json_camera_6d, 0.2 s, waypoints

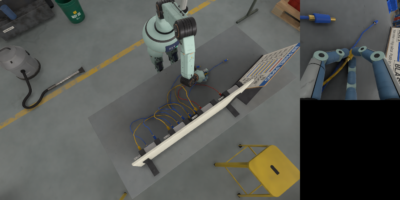R 423 -202 1354, 68 -28 67, 73 30 -62, 10, tips 0 -10 144, 11 6 146, -11 13 146. Base. Camera 2083, -8 -36 -93
{"arm": {"position": [0.423, -0.202, 1.354], "rotation": [0.028, -0.910, -0.414, 0.728, 0.303, -0.615], "gripper": 0.010, "thumb": [0.000, -0.010, 0.144], "index": [0.011, 0.006, 0.146], "middle": [-0.011, 0.013, 0.146]}, "base": [0.000, 0.000, 0.000]}

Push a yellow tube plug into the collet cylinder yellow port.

{"arm": {"position": [0.423, -0.201, 1.357], "rotation": [0.020, -0.912, -0.409, 0.738, 0.290, -0.610], "gripper": 0.000, "thumb": [0.000, -0.009, 0.143], "index": [0.002, 0.002, 0.140], "middle": [-0.003, 0.002, 0.140]}, "base": [0.000, 0.000, 0.000]}
